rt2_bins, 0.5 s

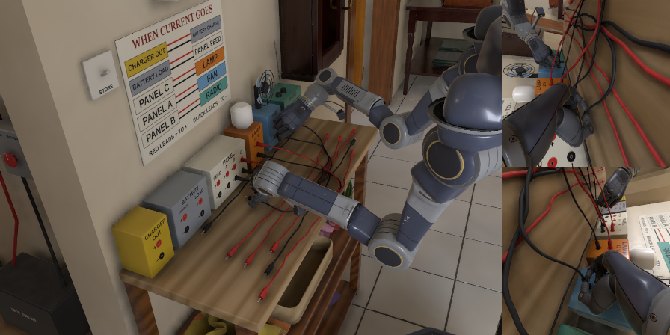R 650 -303 32, 64 -3 -77, 5 100 0, 1, tips 19 35 107, 19 57 107, 6 46 63, -10 43 56, -22 42 51. L 592 7 1, 63 0 -78, 0 100 0, 1, tips 17 -35 106, 18 -59 107, 6 -43 69, -10 -40 61, -21 -40 55. Base. Camera 61 919 757, 43 -74 -52, -88 -46 -7

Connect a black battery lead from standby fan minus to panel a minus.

0 128 128 128 128 128 128 255 128 128 128 128 128 128 128 128 128 128 128 128 128 128 128 131 127 151 128 128 128 255 127 129 129 127 127 129 128 128 125 128 127 124 127 127 125 128 128 128
